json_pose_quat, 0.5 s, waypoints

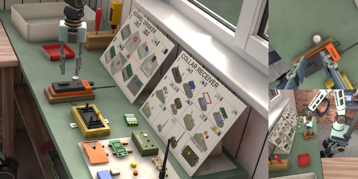R 375 171 922, 0 0 -100, 100 4 0, 40. Base. Camera 415 -1330 1697, 12 87 -49, 99 -7 13
{"arm": {"position": [0.375, 0.171, 0.922], "rotation": [0.001, -0.692, -0.722, -0.003], "gripper": 0.040}, "base": [0.000, 0.000, 0.000]}

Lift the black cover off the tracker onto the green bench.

{"arm": {"position": [0.359, 0.139, 0.922], "rotation": [0.000, -0.948, -0.319, -0.002]}}
